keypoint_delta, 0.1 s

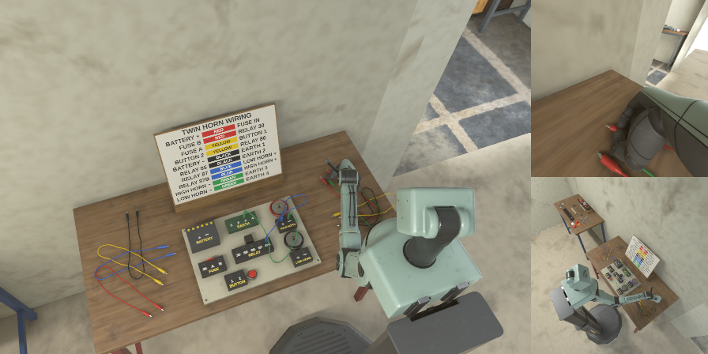R 336 1573 1079, -40 88 26, 68 10 72, 0, tips 23 43 128, 25 66 131, 8 53 81, -14 49 72. Base. Camera 1574, 2 83 56, 100 -3 0

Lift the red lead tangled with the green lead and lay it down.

R500489500497500497503501503t499502500i500498499m500501497r500501498
